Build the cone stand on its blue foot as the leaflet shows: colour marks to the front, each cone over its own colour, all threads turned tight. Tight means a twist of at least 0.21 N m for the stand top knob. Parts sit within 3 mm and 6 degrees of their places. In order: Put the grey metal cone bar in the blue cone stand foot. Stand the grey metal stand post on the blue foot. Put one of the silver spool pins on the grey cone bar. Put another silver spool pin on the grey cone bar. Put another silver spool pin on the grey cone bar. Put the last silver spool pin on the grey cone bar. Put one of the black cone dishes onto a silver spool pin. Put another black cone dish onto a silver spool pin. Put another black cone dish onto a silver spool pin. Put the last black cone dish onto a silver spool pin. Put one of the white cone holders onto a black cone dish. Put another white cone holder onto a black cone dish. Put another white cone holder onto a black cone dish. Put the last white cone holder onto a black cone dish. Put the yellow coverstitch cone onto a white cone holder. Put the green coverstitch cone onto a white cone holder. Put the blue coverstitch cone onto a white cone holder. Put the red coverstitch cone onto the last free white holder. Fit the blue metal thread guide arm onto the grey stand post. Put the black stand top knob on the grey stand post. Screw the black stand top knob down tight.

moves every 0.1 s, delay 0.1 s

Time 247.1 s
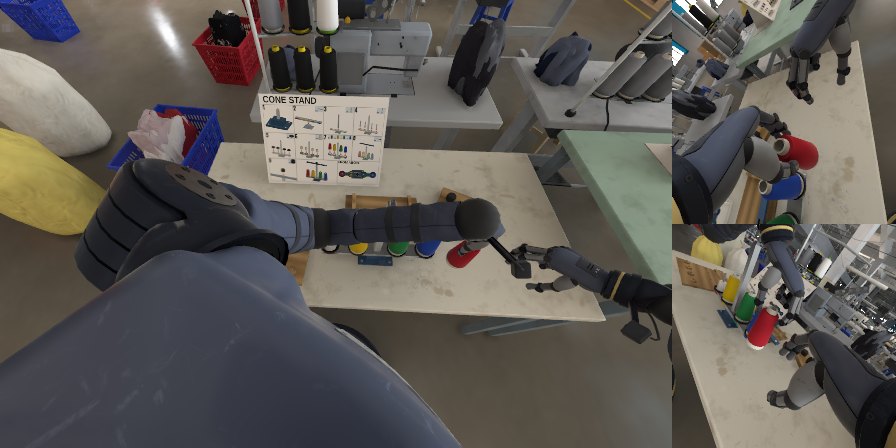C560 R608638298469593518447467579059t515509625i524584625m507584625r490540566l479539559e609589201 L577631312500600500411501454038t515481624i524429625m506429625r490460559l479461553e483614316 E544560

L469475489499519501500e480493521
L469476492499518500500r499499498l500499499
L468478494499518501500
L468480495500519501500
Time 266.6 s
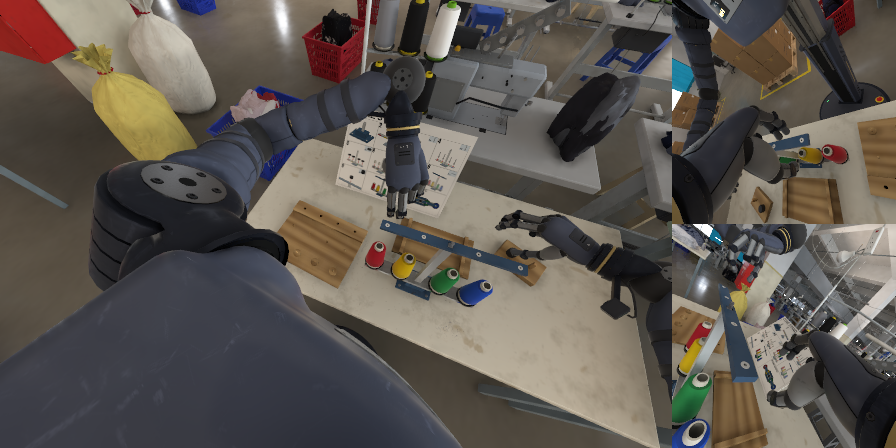C560 R597623314463584539449447568059t515509625i524584625m507584625r490540566l479539559e606592206 L526604327513599498500502600045t515483625i524423625m506424625r490460566l478461560e451584351 E544560

hold
hold
hold
R509497504498502498500t500504500i500495500m500495500 L501491503499497500500
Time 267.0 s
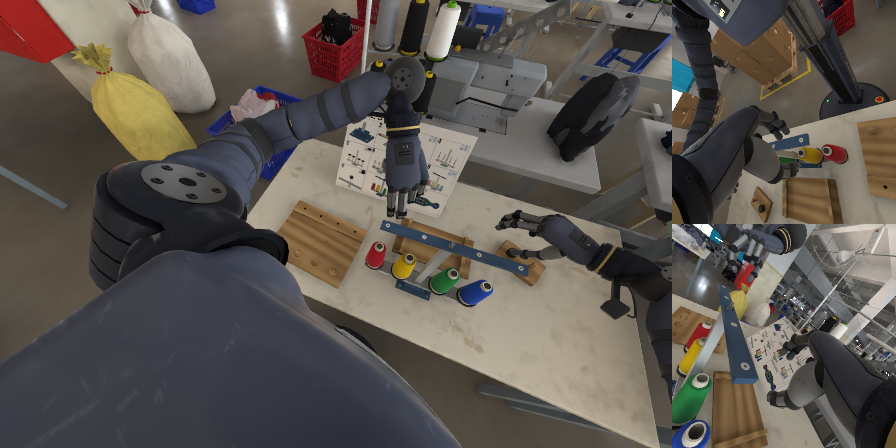C560 R597623314463585539449447568059t515509625i524584625m507584625r490540566l479539559e607592206 L526604327513599498500502600045t515483625i524423625m506424625r490460566l478461560e452584350 E544560

R518493509496505497500 L502482507497493500500
R526489513494509495500t500504500i500495500m500495500 L503475510495489500500
R530488515491511493500t500504500i500497500m500497500 L504471511493486501500
R533488515490513492500t500501500i500499500m500499500 L505470512492484500500
